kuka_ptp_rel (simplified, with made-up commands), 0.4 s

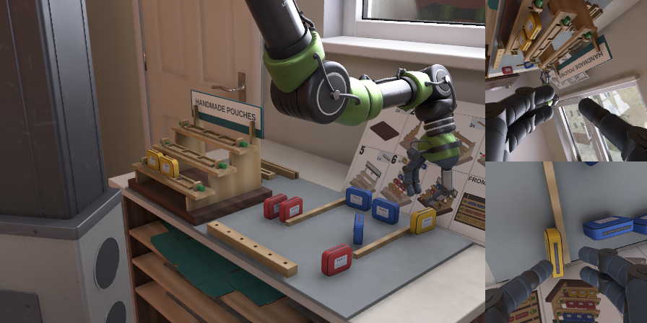R joints 38 23 66 -25 -91 -85, 485 -554 959, 17 19 -97, 66 71 25, 26, tips 0 -22 145, 12 21 147, -12 21 147. L joints 33 26 68 88 -81 150, 628 303 1174, 11 -92 -38, 91 -6 41, 25, tips 0 22 146, 12 -20 147, -12 -20 147. Torso joints 825. Base. Camera -649 -429 1419, 92 22 -33, 23 -97 -3

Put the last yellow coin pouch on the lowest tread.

R: PTP_REL {A1 0.30, A2 0.14, A3 -0.59, A4 0.05, A5 0.55, A6 0.23}
R: GRIP(25.8)
L: PTP_REL {A1 -0.04, A2 -0.06, A3 0.13, A4 -0.03, A5 0.04, A6 0.06}
L: GRIP(24.7)
